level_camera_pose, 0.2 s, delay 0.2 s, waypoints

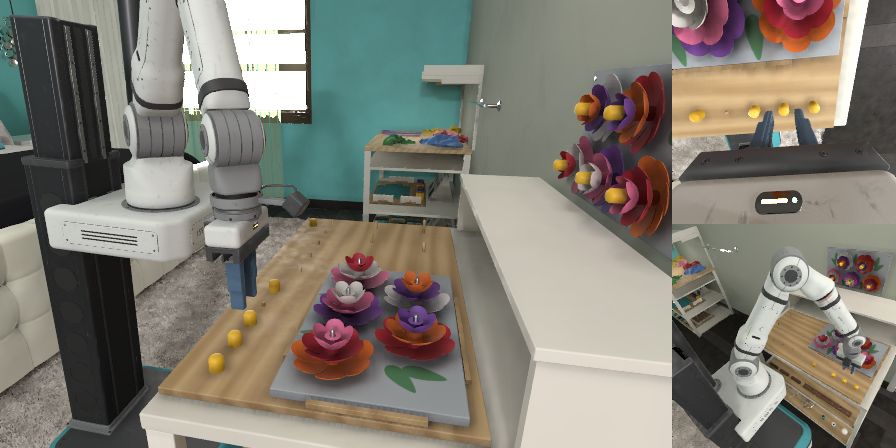R -132 286 534, 0 100 -1, -19 -1 -98, 29. Base. Camera 1148, 0 32 95, 100 -1 0
R467572384500600499481499402029 B500500500

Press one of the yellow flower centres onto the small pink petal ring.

R462580385500600499481499402029
